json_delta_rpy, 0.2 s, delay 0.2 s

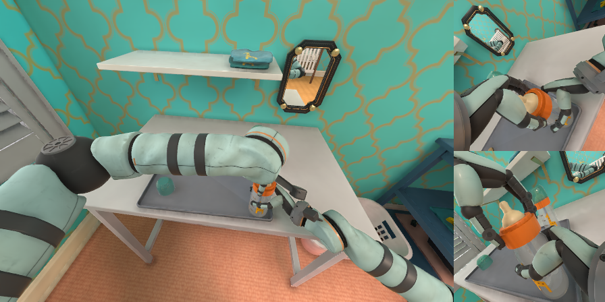R 476 -123 81, 18 95 -25, 98 -19 0, 35, tips 12 14 103, 16 61 104, 3 61 105. L 473 -142 141, 0 0 -100, -85 52 0, 54, tips 13 -6 105, 18 -73 105, 3 -72 105. Camera 217 -10 488, 75 -8 -66, -9 -100 2

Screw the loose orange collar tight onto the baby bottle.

{"right": {"grip": 0.25, "index": {"index_x": 0.8, "index_y": -0.9, "index_z": -1.0}}, "left": {"position": {"x": 0.2, "y": 0.4, "z": -0.3}, "rotation": {"roll": 0.0, "pitch": 0.0, "yaw": -22.0}, "grip": 0.46, "thumb": {"thumb_x": 1.9, "thumb_y": -21.3, "thumb_z": -9.0}, "index": {"index_x": 0.0, "index_y": 14.3, "index_z": -4.1}, "middle": {"middle_x": -0.7, "middle_y": 7.2, "middle_z": -2.0}}}
